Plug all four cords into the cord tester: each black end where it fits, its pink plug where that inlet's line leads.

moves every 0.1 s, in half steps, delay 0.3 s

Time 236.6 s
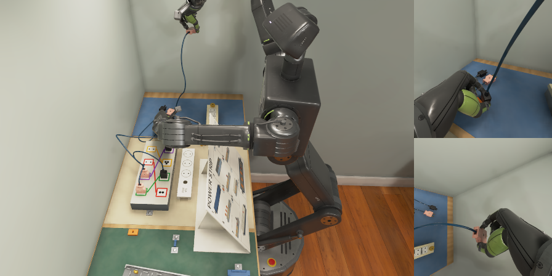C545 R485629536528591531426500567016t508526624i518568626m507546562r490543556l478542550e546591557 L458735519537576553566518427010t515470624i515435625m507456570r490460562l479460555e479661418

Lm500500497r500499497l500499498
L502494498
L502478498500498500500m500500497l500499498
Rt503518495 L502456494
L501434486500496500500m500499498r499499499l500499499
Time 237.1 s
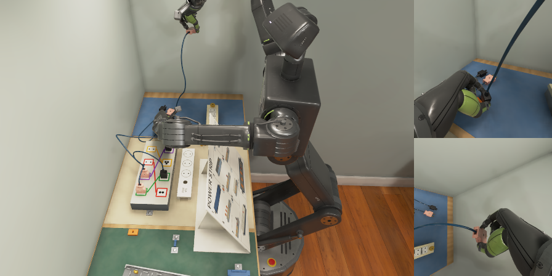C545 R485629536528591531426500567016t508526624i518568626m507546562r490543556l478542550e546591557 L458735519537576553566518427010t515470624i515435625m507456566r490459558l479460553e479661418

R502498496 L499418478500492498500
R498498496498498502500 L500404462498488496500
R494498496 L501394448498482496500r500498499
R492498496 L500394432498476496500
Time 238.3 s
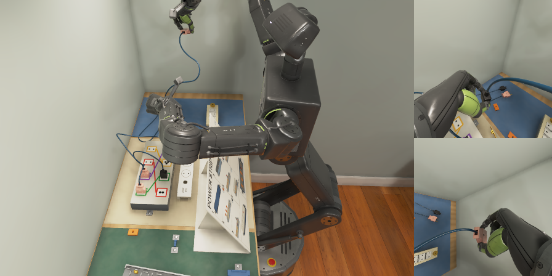C545 R478630534525593528424500565016t507526623i518568626m507546562r490543556l478542550e543592556 L457685486517575563592512462010t515470624i515435625m507455563r490457556l478458551e487631378

R457500491492494504500 L499444390500460492500e574482427
R447502489488492507500 L499450392500460492500e574490433
R437502490487492509500 L500456402502462492500e567500444
R433504490486492507500t505521494i501479493 L500468428500472494500
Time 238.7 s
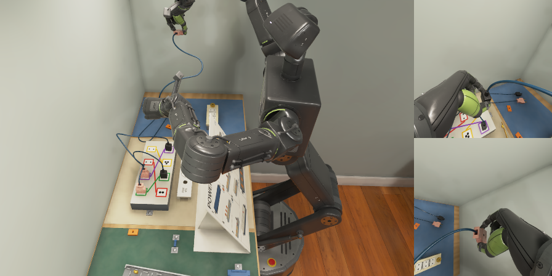C545 R471630533521595525422501563016t508526624i518568626m507546562r490543556l478542550e540593555 L456672463502575566599506490010t515470624i515435625m507455563r490457556l478458551e501625360

R435502490488492507500e467512482 L499482458500484496500
R449502493490494507500t506525493i502475491e475508485 L497494482500492498500
R468502496492496504500t507528491i502471489e483506491
R486500499t507527491i502473489
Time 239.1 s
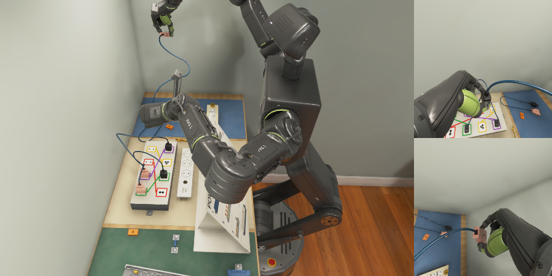C545 R457631530516597517418503558016t507526624i518568625m507546562r490543556l478542550e533596553 L456664445489574566599502514010t515470624i515435625m507455563r490457556l478458551e515624347

Rt506519495i500481494r499501499
R504496500500498502500t506518495 L504496502
Ri499482494
R504498502t506519495i501482494
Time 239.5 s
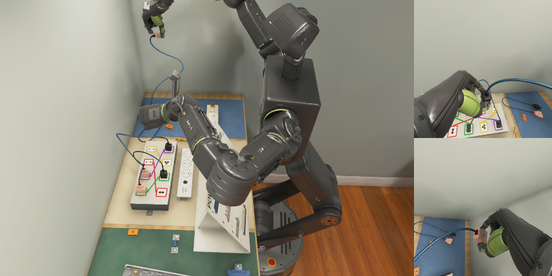C545 R450632528513598513417504556015t507526623i518567625m507546562r490543556l478542550e529598550 L455664444488574566599501516010t515470624i515435625m507455563r490457556l478458551e517625346

hold
hold
R502498502
hold
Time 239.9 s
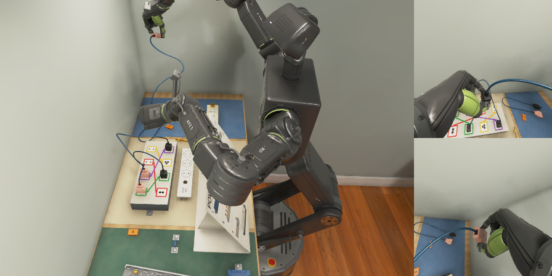C545 R450632528513598513416503555017t508525624i516567625m507546562r489544555l478542550e529598551 L455664444488574566599501516010t515470624i515435625m507455563r490457556l478458551e517625346

L502498502
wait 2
Rt504519495r500500501 L504498502
hold
B499502499
B497510496
B494521492
B490531488
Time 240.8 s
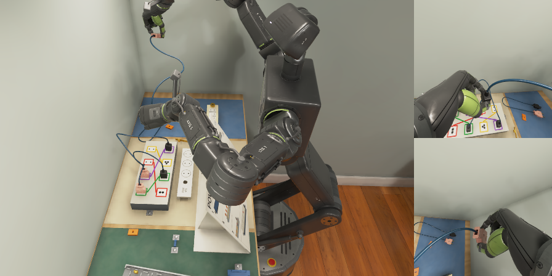C545 R450632528513598513417503555016t507525624i516567625m507546562r490543556l478542550e529598551 L455664444488574566599501516010t515470624i515435625m507455563r490457556l478458551e516625346

B487540484
B485548481
B484554479
B483558477
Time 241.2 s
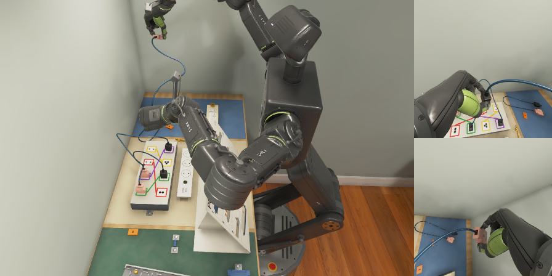C545 R453633525513598512418504557016t507525623i516567625m507546562r490544556l478542550e532598544 L456664440490575566599501514010t515470624i515435625m507455563r490457556l478458551e515625339

B482559476
Rt503519495 B482559477
B483556478
B485551480
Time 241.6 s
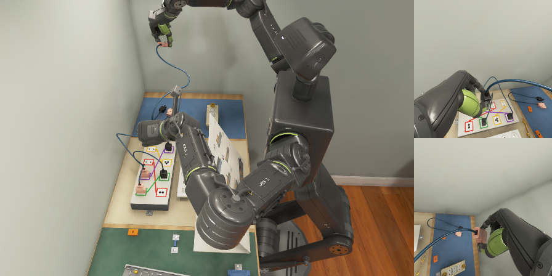C545 R460632507514598512421503562016t507525623i516567625m507546562r490544556l478542550e540598523 L459664423494574567600501508010t515470624i515435625m507455563r490457556l478458551e511625320

B487544482
B489536486
B491526489
B495515494
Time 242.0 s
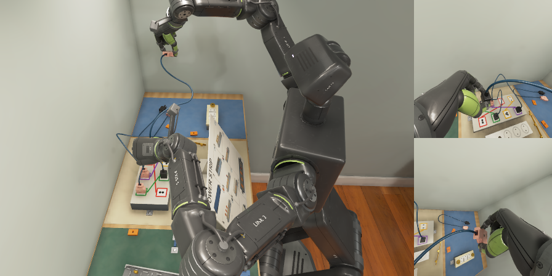C545 R467632489514598511426503567016t505525623i516567625m507546562r490544556l478542550e548598500 L459664405498574567600501501010t515470624i515435625m507455563r490457556l478458551e505625300

hold
hold
hold
hold
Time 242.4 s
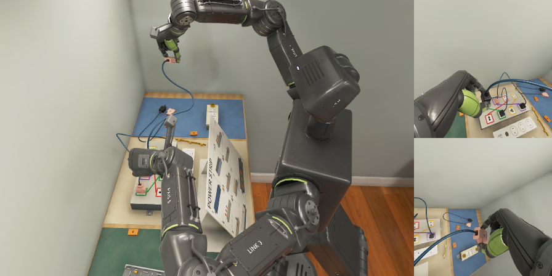C545 R470632481515598511428503569016t505525623i516567625m507546562r490544556l478542550e551598489 L459664397501574567600501498010t515470624i515435625m507455563r490457556l478458551e501624291

hold
hold
Rt506519495i502482494
hold
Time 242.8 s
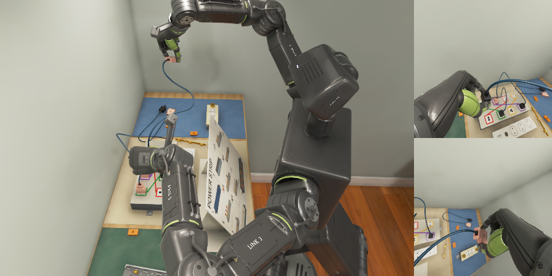C545 R470632482515598510428504569016t505525623i516567625m507546562r490544556l478542550e551598489 L459664398501574567600501498010t515470624i515435625m507455563r490457556l478458551e502624290

hold
hold
hold
Lt503462482i508539479
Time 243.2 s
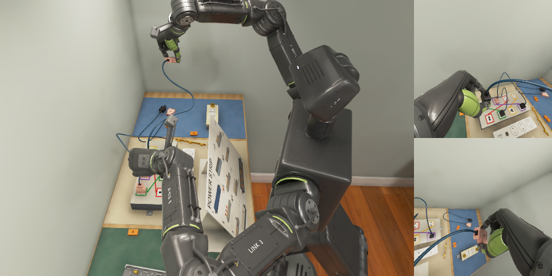C545 R470632481515598511428503569016t506525623i516567625m507546562r490544556l478542550e551598489 L459664397501574567600501498010t515470624i515435625m507455563r490457556l478458551e502625290

hold
hold
hold
hold
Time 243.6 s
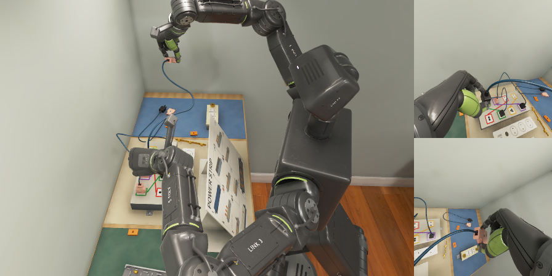C545 R470632481515598511428503569016t506525623i516567625m507546562r490544556l478542550e551598489 L459664397501574567600501498010t515470624i515435625m507455563r490457556l478458551e502625290

Lt508463482
hold
hold
R498504494494496504500 L504506500
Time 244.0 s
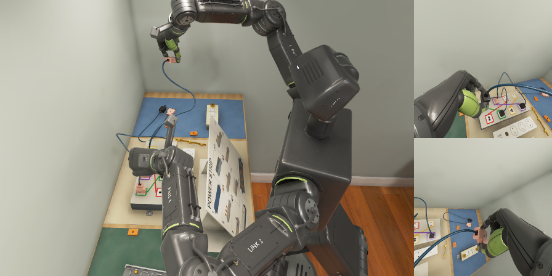C545 R470632481515598511428503569016t506525623i516567625m507546562r490544556l478542550e551598489 L459664397501574567600501498010t511470623i516435625m507455563r490457556l478458551e502625290

R491514489487492509500 L504518500
R485528483479488511500 L502532502t509463482
R479540477473484516500 L502542502
R470556472465480518500 L500554502
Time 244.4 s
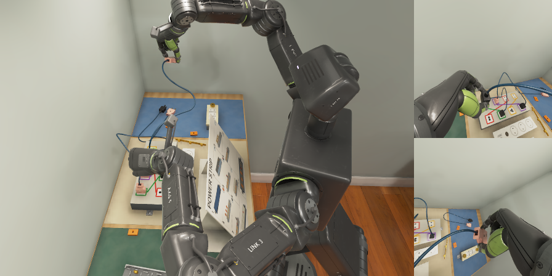C545 R469632481514599509427504568016t506525623i516567625m507546562r490544556l478542550e551598489 L459664397501574567600501498010t511470623i516435625m507455563r490457556l478458551e502625290

R466572466457476519500t507523494i503478493 L502562502
R462586462453476519500t508527492i503474490e495570554 L502566502e482526507
R460596462451476517500t508531490i503471488e491576547 L502566502e483524509
R462604462453478513500t509535487i502468485 L502562500
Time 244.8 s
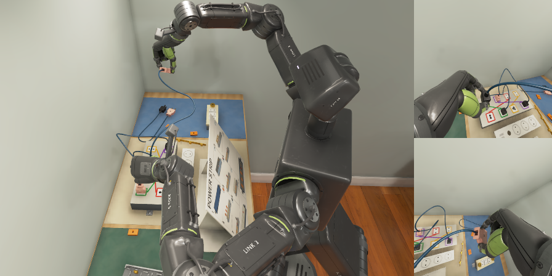C545 R464641475503600491419508558016t506525623i516567625m507546562r490544556l478542550e552605498 L459673397501574567600501498010t513470624i516435625m507455563r490457556l478458551e499629290

R464610464457482511500t510538484i504464482 L502558500t509462482
R468614466462484508500t511540483i505463481 L502550500
R470618468466486504500t513539484e471590510 L502544500e488538503
R472620472470488504500e470586502 L502536500
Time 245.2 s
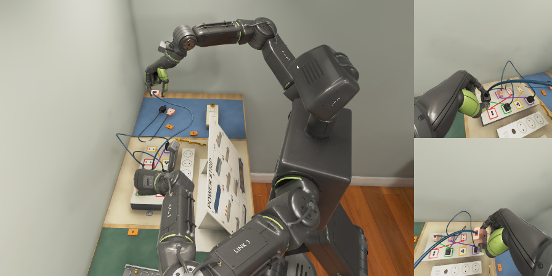C545 R455662465497590457409516539015t505526623i517566625m507546562r490544556l478542550e550621508 L459688398501574567600501498010t513470624i516435625m507455563r490457556l478458551e496635292

R476622473476492503500 L502530500
R483618479482494501500 L502522500
R489614483486496501500t517538484 L502518500
R493598486492498500500t517533488i503468486r500500499 L502510500
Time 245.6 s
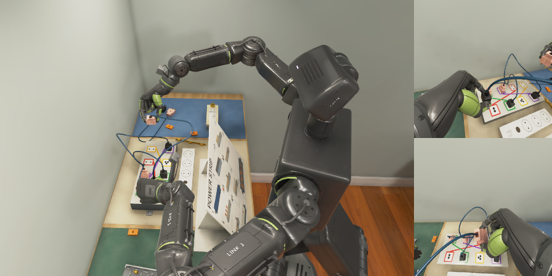C545 R448686457500577436405520525013t502527622i518566625m507546562r490544556l478542550e544640510 L459698398501574567600501498010t517470624i515435625m507455563r490457556l478458551e493642292

R495582490496498500500t517531489i502470487e483552483 L502504500
R498558494t515537485i504464483
R500538498t512535487i505467486 Lt503462482i508538480
R502518498t510536487
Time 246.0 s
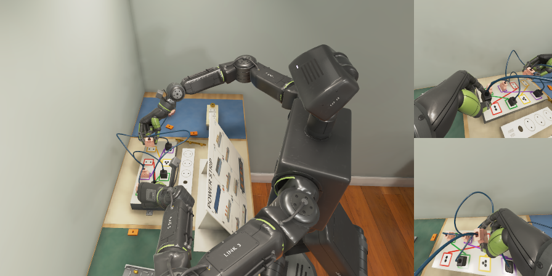C545 R445710453502569428404523519014t503527623i518566625m507546562r490543556l478542550e539658508 L459702398501574567600501498010t517470624i515436625m507455563r490457556l478458551e492645293

Rt509528491i503473490m500500499
Rt507522495i503479494
Rt506523494
Rm500500501
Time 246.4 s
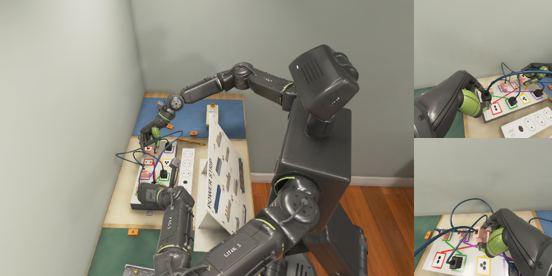C545 R444720452503569427404523518016t509525624i515567625m507546562r490543555l478542550e538663506 L459703398501574567600501498010t517470624i515435625m507455563r490457556l478458551e492645293

hold
hold
hold
hold
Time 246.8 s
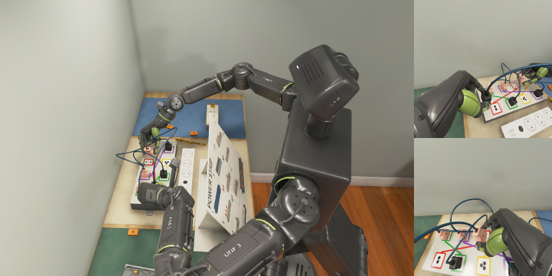C545 R444720452502569428404522518017t512525624i514568626m507546562r490543555l478542550e538663506 L459703398500574567600501498010t517470624i515435625m507455563r490457556l478458551e492645293

R502502500496498504500
R504504500493496508500
R504508502491496511500
R504510502489494515500
R506514500487492517500 Lt503462482i508539480
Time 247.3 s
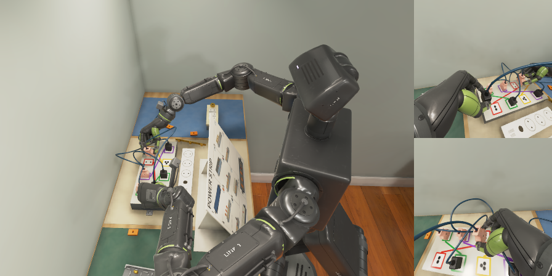C545 R444720452502568427404522517017t513525624i514568626m507546563r490543555l478542550e538664506 L459703398500574567600501498010t517470624i515435625m507455563r490457556l478458551e492645293

R506514502485490517500
R504510502487492515500
R504510500489494511500
R502506500493494508500
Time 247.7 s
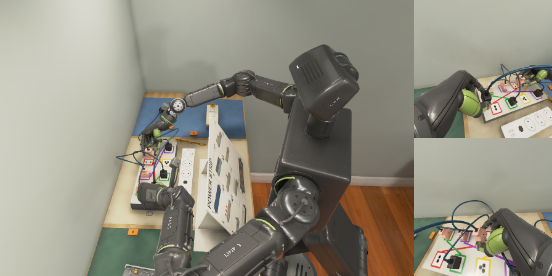C545 R445723451499562422402513512017t513525624i514568626m507546563r490543555l478542550e541673507 L459703398501574567600501498010t516470624i515435625m507455563r490457556l478458551e492645293

R502504500494496506500
R494500498
R488498499
R484494499
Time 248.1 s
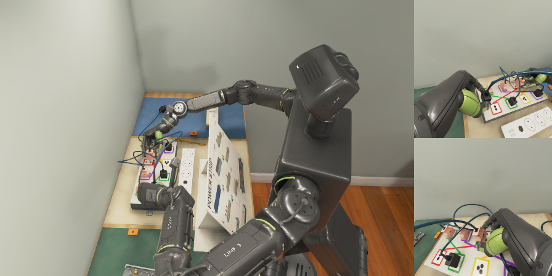C545 R445725451499556417400505505017t513525624i514568626m507546563r490543555l478542550e543682505 L459703398500574567600501498010t516470624i515435625m507455563r490457556l478458551e492645293

R486494501
R492496500
hold
hold
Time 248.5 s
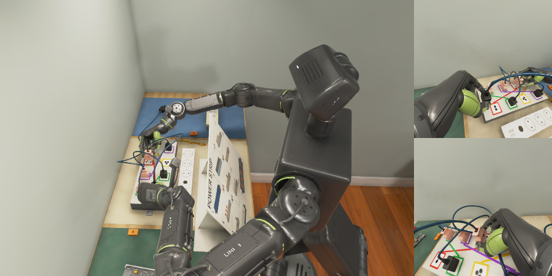C545 R443725451498554416400504505017t513525624i514568626m507546563r490543555l478542550e541684502 L459703398500574567600501498010t516470624i515435625m507455563r490457556l478458551e492645293

Lt503462482i508539479
hold
R502498502
R502500502498500500500
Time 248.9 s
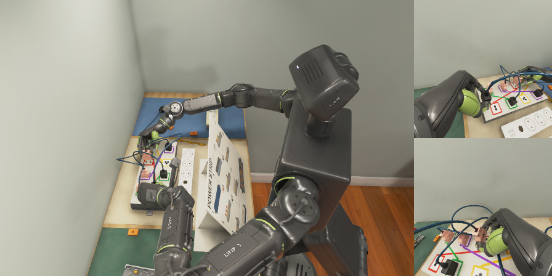C545 R441725451498554416400504505017t513525624i514568626m507546563r490543555l478542550e540684501 L459703398501574567600501498010t516470624i515435625m507455563r490457556l478458551e492645293

hold
R504500500
R504502500
R504504500
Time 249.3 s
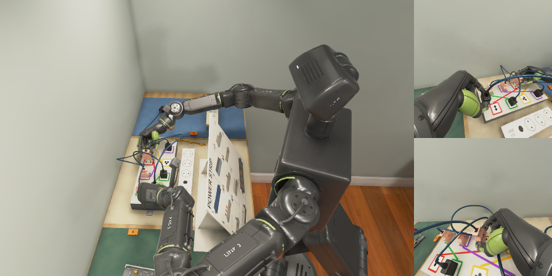C545 R441725452498554416400504505017t513525624i514568626m507546563r490543555l478542550e540684501 L459703398501574567600501498010t514470624i515435625m507455563r490457556l478458551e492645293

R502506500
R502506502
R502506502
R502506500
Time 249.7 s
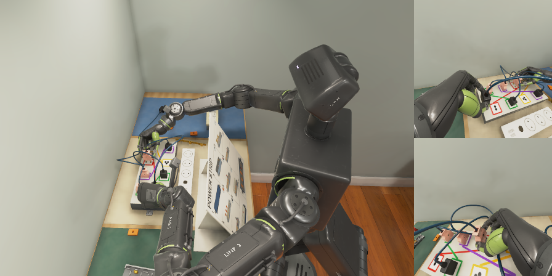C545 R441726451498554416400504505017t513525624i514568626m507546563r490543555l478542550e540685501 L459703398500574567600501498010t514470624i515435625m507455563r490457556l478458551e492645293

R502510500
R502512500t504527492i505474491
R502498500t504533488i506468487
R504496500t504535487i506466486
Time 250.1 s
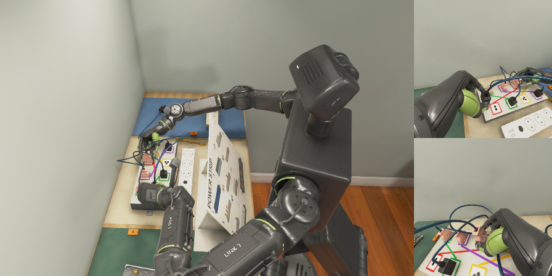C545 R441727451498554416400504505017t514525624i514568626m507546563r490543555l478542550e540686500 L459703397500574567600501498010t514470624i515435625m507455563r490457556l478458551e492645293

hold
hold
hold
hold
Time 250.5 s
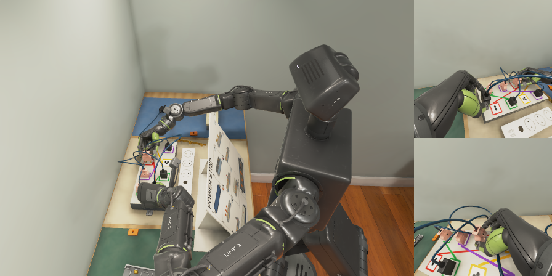C545 R441727452498554416400504505016t514526624i515568626m507546563r490543555l478542550e540686500 L458703398501574567600501498010t514470624i515435625m507455563r490457556l478458551e492645293

Rt505536486i507465485
Rt505540483i507461482
Rt506543480i509458479 Lt507462482
R504498500504500500500t505537485i507464484
R502498498512500499500t504530490i505470489
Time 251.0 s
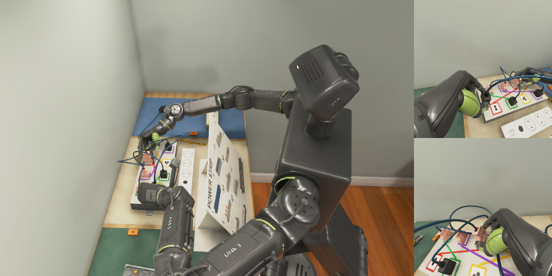C545 R441727452498554416400504505016t514526625i515568626m507546563r490543555l478542550e540686500 L459703398500574567600501498010t514470624i515435625m507455563r490457556l478458551e492645293

R502496498520500499500t503526492i504474491
R502494498528500498500t503523493i502477492
R500492496534500498500t501521494i498479493
R502494496536498498500t502517496i501483496
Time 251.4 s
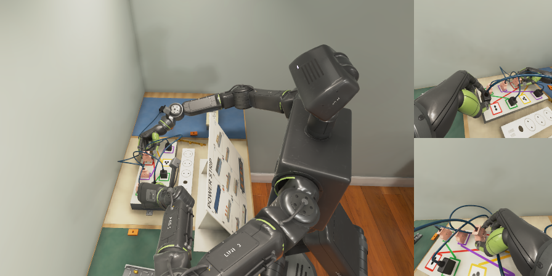C545 R441727451499557418400504505016t514526625i517568626m507546563r490543555l478542550e540684501 L459703398500574567600501498010t515470624i515435625m507455563r490457556l478458551e492645293

R502496498536498498500t501515497i501486497
R502496498534498498500i501485496e476436495
R504496496536500498500t501514497i501487497
R504496496536500498500t501515496i501486496
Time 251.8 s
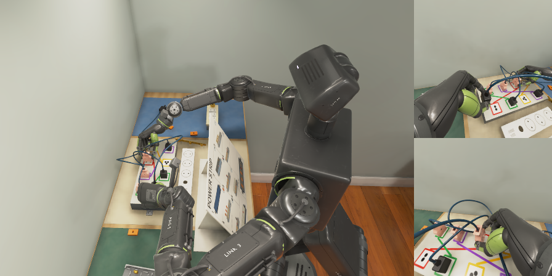C545 R441727451500574433400504505017t515525625i516568626m507546563r490543555l478542550e537674503 L459703397500574567600501498010t515470624i515435625m507455563r490457556l478458551e492645293

R504498496532498498500t501513497i501487497
R502498496524498499500t501512497i501489497m500499500r500500501l500500501
R502498498516500499500t501513497i502487497
Rt501514497i502486497
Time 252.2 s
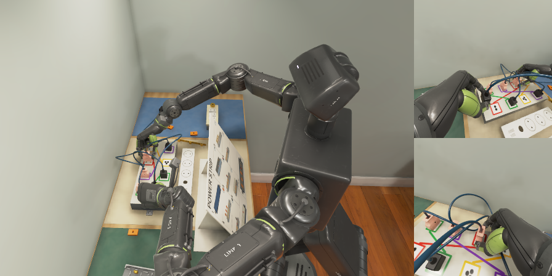C545 R441727451501589454400504505017t515525625i515568626m507546563r490543555l478542550e533660502 L458703397500574567600501498010t515470624i515435625m507455563r490457556l478458551e492645293

Rt501515496i502485496
Rt502516496r500500499
hold
hold
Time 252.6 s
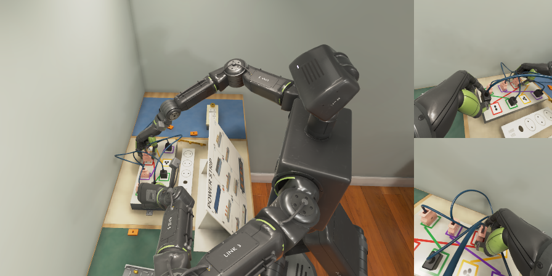C545 R441727451502594466400504505017t515525625i515568626m507545563r490543556l478542551e530655499 L459703397501574567600501498010t515470624i515435625m507455563r490457556l478458551e492645293

R504500502500500502500t502525493i503476493m500500501r500499501
R506502504498500504500t504536486i506465485
R506508504500498502500t504540483i507462482
R506516504r500500499
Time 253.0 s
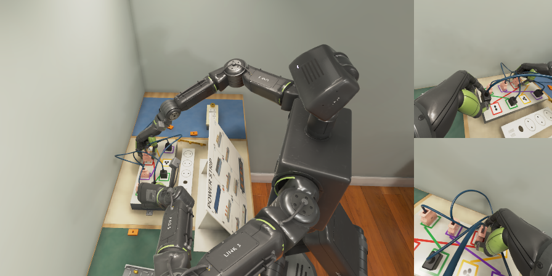C545 R441727451502594466400504505017t515525625i515568626m507545563r490543556l478542551e530655499 L459703397501574567600501498010t515470624i515435625m507455563r490457556l478458551e492645293

R506522502500498498500m500500499r500501499
R506528502
R506530502502496496500
R508530504
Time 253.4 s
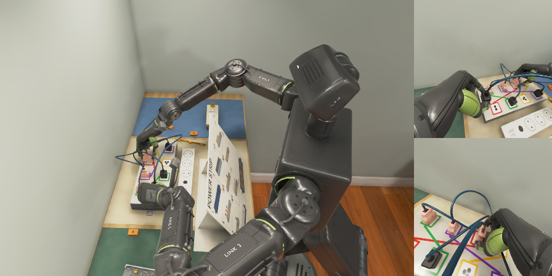C545 R441727452501594465400502504015t515526625i516568626m507545564r490542557l478542551e531656500 L459703397500574567600501498010t515470624i515435625m507455563r490457556l478458551e492645293

R508536504502496496500
R510540503
R510540503
R510540503
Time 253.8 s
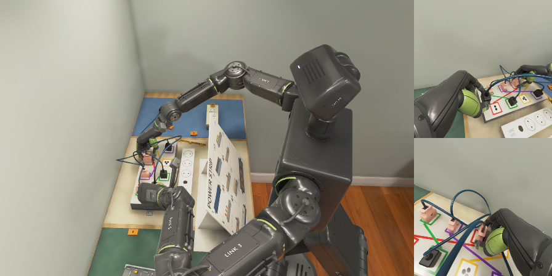C545 R441729452502594465400502502015t516526624i516568626m507545563r490543556l478542551e530658500 L459703397500574567600501498010t515470624i515435625m507455563r490457556l478458551e492645293

hold
hold
hold
R510530503
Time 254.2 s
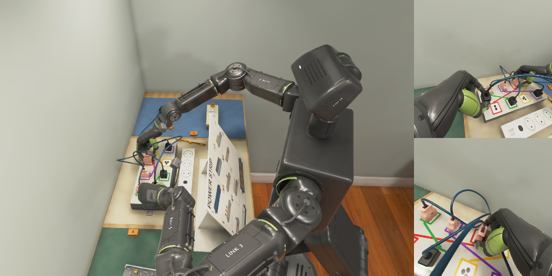C545 R441730452502594465400502501015t517526624i516568625m507545563r490543556l478542551e530659499 L459702397500574567600501498010t515470624i515435625m507455563r490457556l478458551e492645293

hold
hold
R508518502502500498500
R506506500500500500500t502539484i505462483
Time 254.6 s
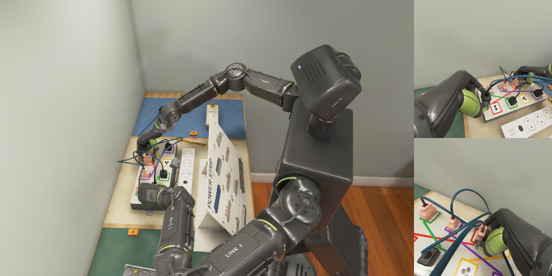C545 R442731452502594465400502501015t517526624i516568625m507545563r490543556l478542551e530660499 L459703397500574567600501498010t515470624i515435625m507455563r490457556l478458551e492645293

R504500500t501529490i504471490m500500503r500499502l501499501
R504494500t499509498i500491498m500499506r500499503l501499503
R504494498t497494500i498506500m500499510r500498508l501498504
Rt496492500i495507499m500499509r500498507l501498507
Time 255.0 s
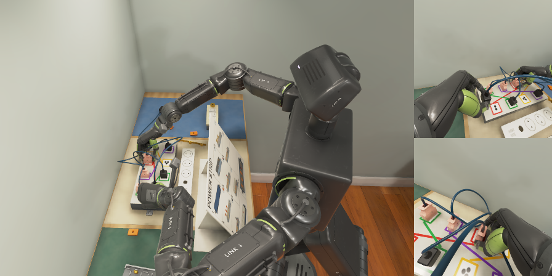C545 R442731452502594465400502501016t517526624i516568625m507545563r490543556l478542551e531660500 L459703397500574567600501498010t515470624i515435625m507455563r490457556l478458551e492645293

Rt497492499i497508499
Rt499495500i499505500r500499503
Rt500499500i500501500
R502496500
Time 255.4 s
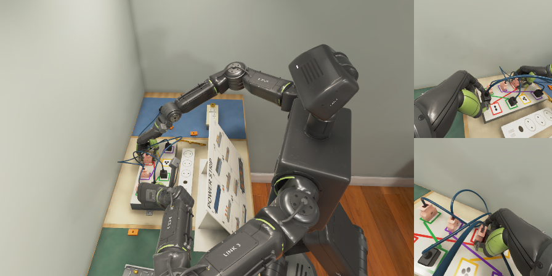C545 R442730452502594465400502501021t515522625i516572626m507543572r490541563l479540556e531659500 L458703398501574567600501498010t515470624i515435625m507455563r490457556l478458551e492645293

R502490500
R504484500t500506500i500495500
R504488500
Rt500505500i500495500
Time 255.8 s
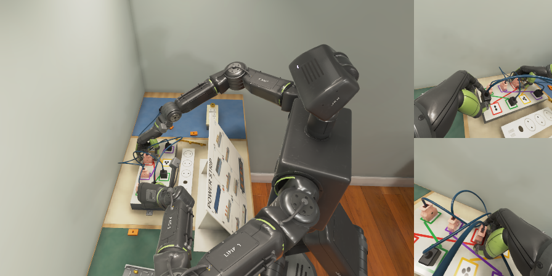C545 R442730452502594465400502501027t515517624i515576625m507543574r490540565l479539559e531659500 L459703398500574567600501498010t515470624i515435625m507455563r490457556l478458551e492645293

Rt500504500i500495500
Rt500504500i500495500
Rt500504500i500501500
Rt501506499i501493499
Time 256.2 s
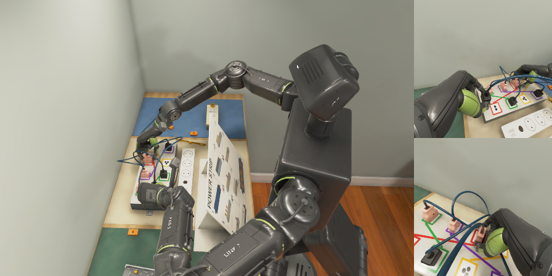C545 R442728452502594465400502501020t515523624i515572625m507543574r490540566l479539559e531658500 L459703397500574567600501498010t515470624i515435625m507455563r490457556l478458551e492645293

Rt502520494i503479494m500500498r500501498l500500498
Rt503532487i505466487m500500497r500500497
Rt504536485i506463484m500500497l501500497
Rm500500497r500500497
Rm500500497r500500497l501501497
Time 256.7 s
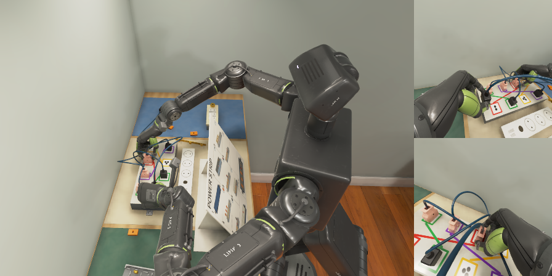C545 R442728452502594465400502501015t515527624i515569625m507543573r490540565l479539558e531658500 L459703398501574567600501498010t515470624i515435625m507455563r490457556l478458551e492645293

Rt504536485i506463484m500500497
Rm500500497r500500497l500500498
Rt504537484m500500497l500500498
hold
